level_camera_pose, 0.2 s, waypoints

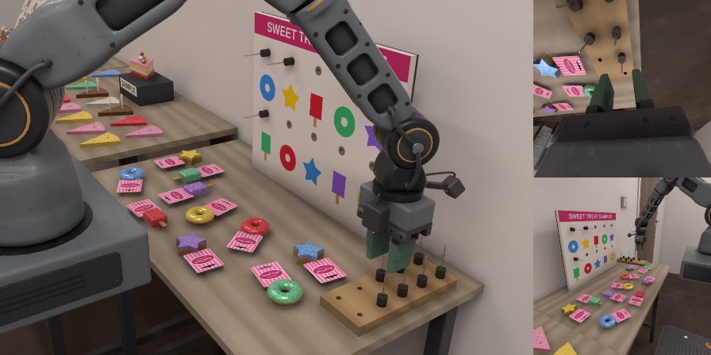R 190 461 710, 0 100 0, 57 0 -82, 32. Camera 571, 1 43 90, 100 -3 0
R548615428500600500557500418032

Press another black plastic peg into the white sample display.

R548622428
